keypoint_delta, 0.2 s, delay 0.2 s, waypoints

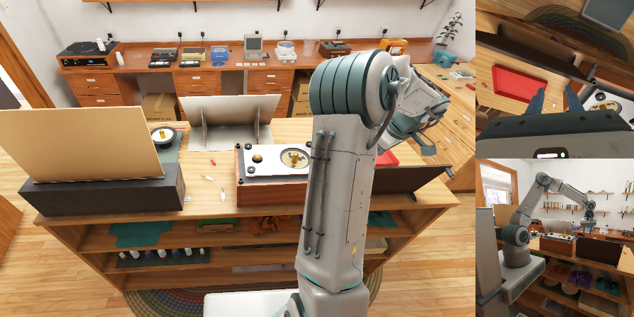R 436 502 527, -2 97 24, -88 10 -47, 42. Base. Head -3 45. Camera 736, 0 70 71, 100 0 0

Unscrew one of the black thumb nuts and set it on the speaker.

R388505536522511417509503494 B499500500 E501500
